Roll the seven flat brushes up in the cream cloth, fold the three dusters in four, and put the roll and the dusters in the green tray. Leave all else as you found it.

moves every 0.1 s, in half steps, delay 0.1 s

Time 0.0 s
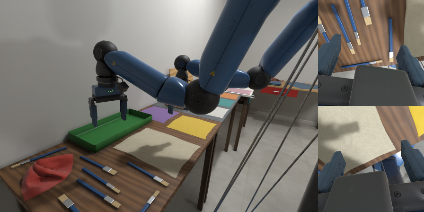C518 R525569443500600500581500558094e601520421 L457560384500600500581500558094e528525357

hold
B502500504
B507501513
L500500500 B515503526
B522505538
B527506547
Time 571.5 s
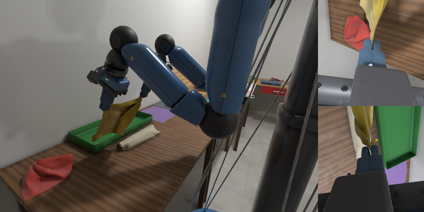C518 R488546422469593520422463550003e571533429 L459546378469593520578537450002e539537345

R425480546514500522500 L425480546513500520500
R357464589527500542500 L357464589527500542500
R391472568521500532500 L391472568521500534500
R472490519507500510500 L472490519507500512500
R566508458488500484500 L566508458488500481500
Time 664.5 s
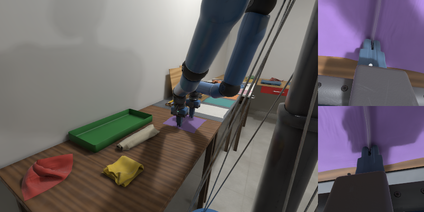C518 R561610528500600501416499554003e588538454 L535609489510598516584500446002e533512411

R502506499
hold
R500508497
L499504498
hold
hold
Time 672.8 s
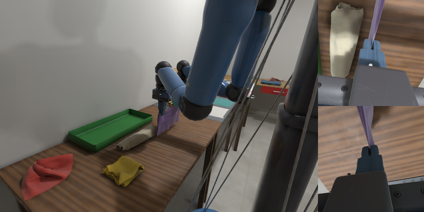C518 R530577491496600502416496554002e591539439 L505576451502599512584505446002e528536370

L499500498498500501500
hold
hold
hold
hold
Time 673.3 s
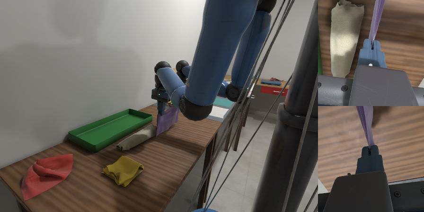C518 R530577490496600502416496554002e591539439 L504576450501599511584505446002e528536370

R498504501503500498500 L498504501503500498500
R497510502505500496500 L497510502506500495500
R497514502505502494500 L496516501505500494500
R497516502505502494500 L496518501505500494500
R498516501 L500516500
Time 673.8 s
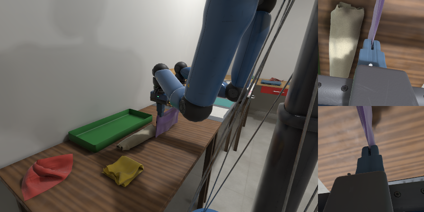C518 R529579491500600505416497554002e590539440 L503579451505599515584504446002e528536369

R503516498 L502516499502500499500
R508516497 L505516496
R509514496 L508514494
R514514492501500502500 L514514489501500502500
R520514487502500503500 L520514487502500503500
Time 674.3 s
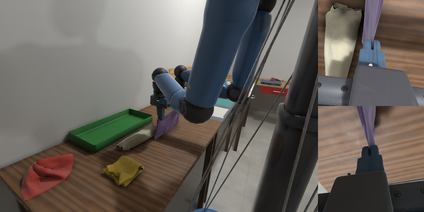C518 R530584490500600506416497554002e592539439 L505583450506599516584503446002e528537367

R525514484502500503500 L524514485504500505500
R528514481504500505500 L528514481
R528516481504500505500 L530516480502500506500
R530518483504500505500 L528518481502500506500
R530522483504500505500 L528522481504500505500
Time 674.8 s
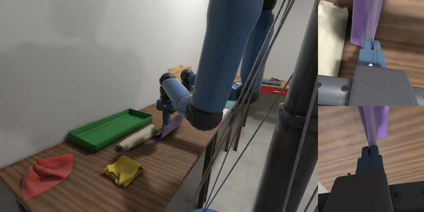C518 R538589485496600509416492554002e603539430 L512588445501598519584509446002e533539357

R531526482505500506500 L530526480505500506500
R530530480505500506500 L530530480505500506500
R532532479504500509500 L532532479505500506500
R533534480504500509500 L532534479503500508500
R531534482506500508500 L532534479504500509500
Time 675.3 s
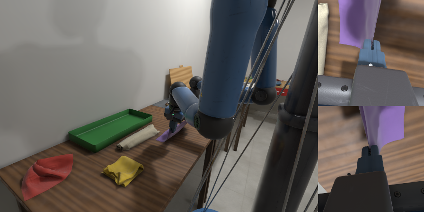C518 R546596480489599512417485554002e612537422 L520596440496597523583516447002e536539349

R530534483505500506500 L530534480505500506500
R530532483505500506500 L528534481505502506500
R525530484505500506500 L525530484505502506500
R524526485504500505500 L524526485504500505500
R520520487502500503500 L520520487
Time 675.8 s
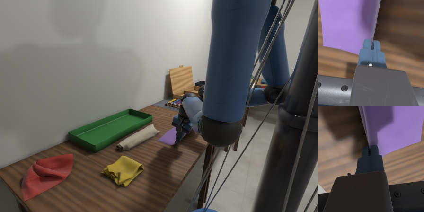C518 R554606474483597516418477553002e621532411 L529605435489596527582524447002e536539339

R517514490502500503500 L517514490501500502500
R512508493 L511508492501500502500
R511506494501500502500 L508506494501500502500
L505504496
hold
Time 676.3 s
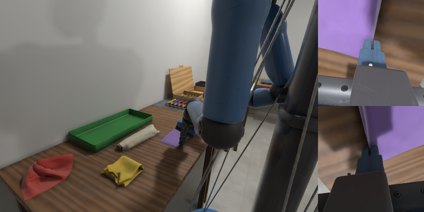C518 R557608472481597517419475552002e623530408 L532608433488595528581526448002e536539337

R500500500
hold
R500500500500500500510 L500498500500500500510
R502498499499500498500 L502498499499500498500
R502496499498500497522 L503498498498500497522
R504494499498500497500 L503494498498500497500
R506494498499500496500 L503492498498500497500
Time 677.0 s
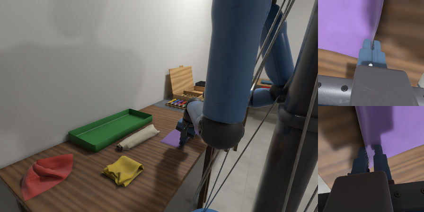C518 R558608472483597516418477553024e623530408 L532607432490596527582524447018e536539337

R506492495497500492500 L506492495495500494500
R508490494494500492500 L509490496496500491500
R508488494493500490500 L511488494494500489500
R510486493494500489500 L510486493493500490500
R509484496494500489500 L508484494493500490500
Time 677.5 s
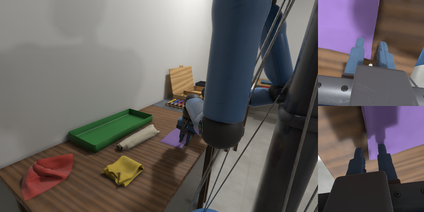C518 R560605471490599512417485553024e622531409 L534605431497597523583515447024e536539338

R509482496493500490500 L508482497494500489500
R503480498492502493500 L500480497494500492500
R496476501494504495500 L496476498494500495500
R492472503495506496500 L492472499495500496500
R491468504493506498500 L486470498495500496500
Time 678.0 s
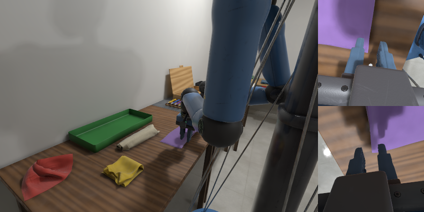C518 R560599470497600506418494556024e620533412 L534598430504599517584506446024e537539340

R486468505493506498500 L480470497495500496500
R485470506495506496500 L476470495495500496500
R483474508495504496500 L476474495495500496500
R483480508493506498500 L475480494495500496500
R484486505494516499500 L469484486496500501500
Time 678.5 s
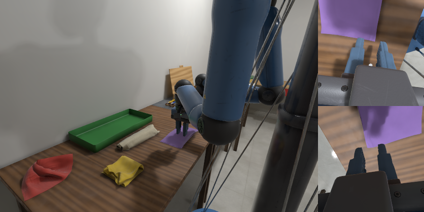C518 R556591472500600500421500561024e615535418 L528591429508599512584500446024e537539343

R480490500497524500503 L459486475495500504500
R472490496500528500500 L449488461494500505500
R470490493500532500505 L439488451494498505500
R466492491500534500500 L430490443492500503500
R462494489500534500500 L426492438492500503500
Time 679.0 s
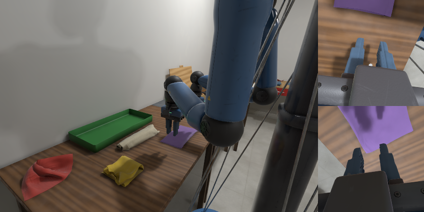C518 R549589471500600499441500580029e612537423 L513587417505600507584500446024e539539340

R462494486500534500500 L426492438494500505500
R465494486500534500503 L429494438494500505500
R469494486500534500500 L435494443494500505500
R473496488498530501500 L446494451
R481498492498526501500 L460496463495500504500
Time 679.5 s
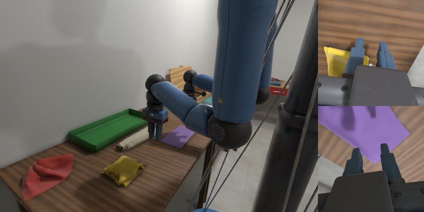C518 R540587468500600500466500594032e609538428 L496586403502600502584500446024e541539338

R488498494500522500500 L473498478495500504500
R493498498500514500500 L487500490
R498500501500504500503
L500500500
hold
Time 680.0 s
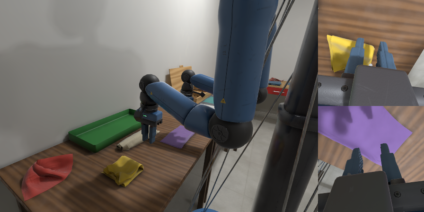C518 R538587467500600499479501598032e607538429 L491586399500600500584500446024e542539339

hold
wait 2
R497500492500508500500 L495498496
R492500483500516500500 L488498491501500502500
R485502474503520500500 L482496483
R479504466503522500500 L476496478
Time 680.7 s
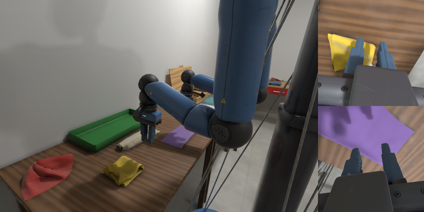C518 R536587465500600500487500599035e608538430 L489585397500600500584500446024e543539339

R475504456502524499500 L468494471500500503500
R473504450502526499500 L462494466500500503503
R472506449502528499500 L457494462
R470508450500528500500 L453494460501500502500
R473510453500528500500 L452492459
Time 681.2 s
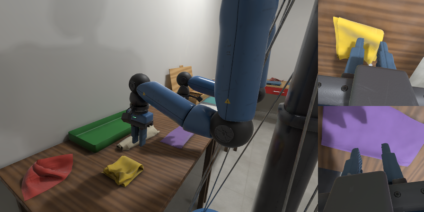C518 R529589452501600503511497599035e606539434 L479584388499600501584502446027e543539341

R476510458502526499500 L451492457500500503500
R480514463503524500500 L452492459500500503500
R481518464501522502500 L455492459
R482526466500522500500 L459494461501500502500
R482530469502524499500 L461494464500500503503
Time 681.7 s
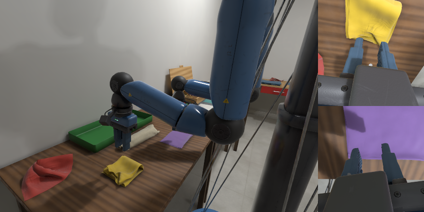C518 R523593441502600504534495594035e601539436 L466582377497600502584503446027e539539344

R481532472503522500500 L464494469500500503500
R486530475503520500500 L471496474
R491524482503518500500 L480496483501498502500
R493516488500516500500 L487496490
hold
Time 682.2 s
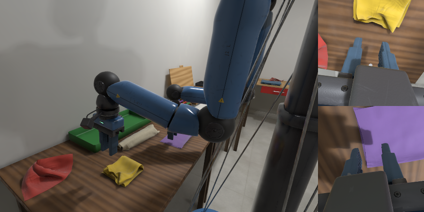C518 R519601435504600506550493586035e597539436 L458581370496600503584505446030e535540346

R499500498500502500500
R500500500
L500500500
hold
hold
hold
